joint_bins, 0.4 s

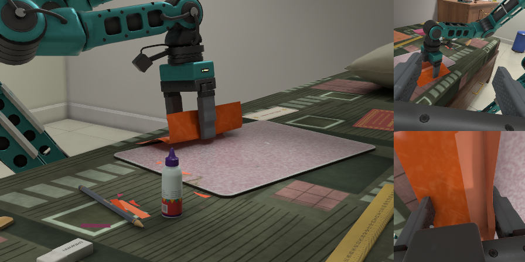R joints 26 28 -30 86 27 -95 -10, 473 -271 20, 8 -12 -99, 55 -82 15, 72. L joints 30 27 -16 85 119 -92 102, 436 109 279, -22 -97 -7, -97 23 -9, 94. Torso joints 40. Camera 297 -1350 299, 16 95 -25, 99 -17 1

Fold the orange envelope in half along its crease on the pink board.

122 128 107 150 86 124 152 196 128 128 128 128 128 128 128 255 128
